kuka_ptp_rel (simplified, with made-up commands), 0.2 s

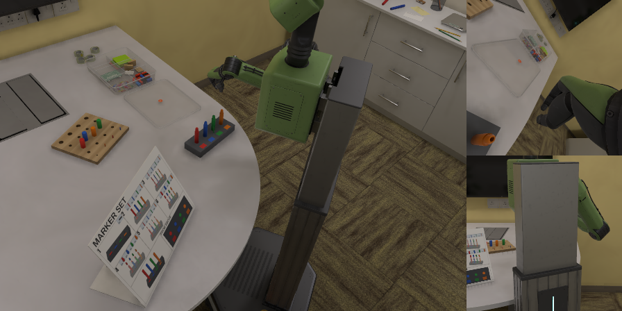R joints -6 37 123 -90 30, 416 -388 174, -10 -33 -94, 92 -39 4, 4, tips 15 33 125, 16 60 126, 6 44 74, -10 40 67. Torso joints 764. Base. Camera -93 1025 1247, 20 -68 -70, -93 -35 8

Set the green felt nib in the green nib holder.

PTP_REL {A1 -3.93, A2 -1.40, A3 5.62, A4 2.84, A5 -6.07}
GRIP(3.8)
